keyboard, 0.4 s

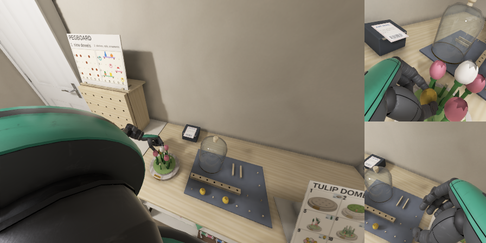R 400 237 117, -40 91 12, 29 1 96, 30, tips 15 24 125, 21 69 126, 4 70 125, -12 70 122, -28 72 109. L -141 603 476, 47 65 -60, -79 0 -62, 10, tips 18 -30 124, 16 -66 125, 6 -45 62, -10 -43 56, -22 -42 51. Base. Head 42 38. Camera 716, 0 62 79, 100 0 0

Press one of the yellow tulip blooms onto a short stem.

R> x1 L> z4 thumb 0 9 1 index -1 -8 1
